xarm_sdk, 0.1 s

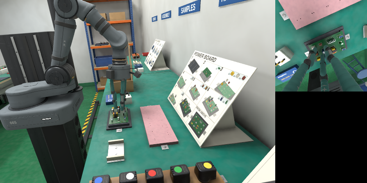R 62 405 52, 10 -9 -99, 94 34 7, 30. Base. Camera 775 440 396, -93 7 -36, 10 99 -7
arm.set_servo_cartesian([62.2, 404.6, 52.0, 176.1, 6.7, 109.6])
arm.set_gripper_position(197)
base.move(0.0, 0.0, 0.0)

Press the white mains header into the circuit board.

arm.set_servo_cartesian([63.1, 403.9, 46.1, 176.2, 6.7, 109.5])
arm.set_gripper_position(199)
base.move(-0.1, 0.0, 0.0)
